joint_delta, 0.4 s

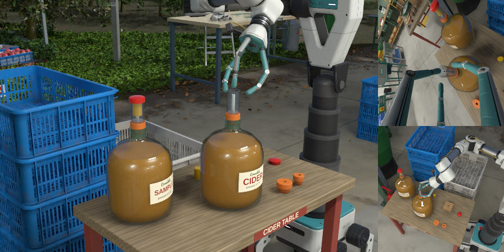R joints 92 20 -82 101 -129 78 66, 642 112 350, 68 21 -70, -67 -20 -71, 45, tips 0 -7 199, 35 20 200, -35 20 199. Torso joints 352. Camera 1658 1058 691, -63 -71 -32, -75 66 0

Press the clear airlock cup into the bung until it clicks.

R473500483504468485514500t500500500i500500500m500500500
